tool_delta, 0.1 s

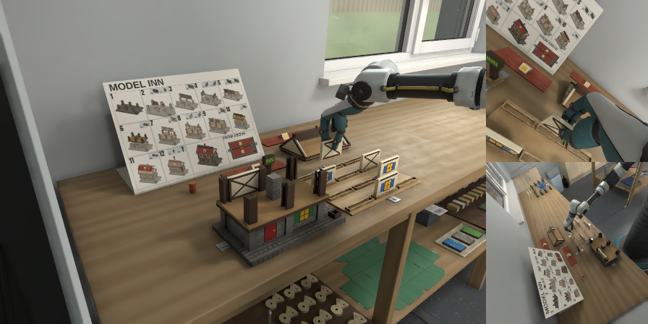R 244 317 846, 0 100 0, -56 0 83, 4, tips 15 39 125, 24 58 125, 6 57 126, -10 40 61, -21 40 55. Base. Camera 400, -1 40 92, 100 2 0

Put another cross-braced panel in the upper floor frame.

R539488459500498500496t501511496i499496499m500495498r500500497l500500498 B500500500
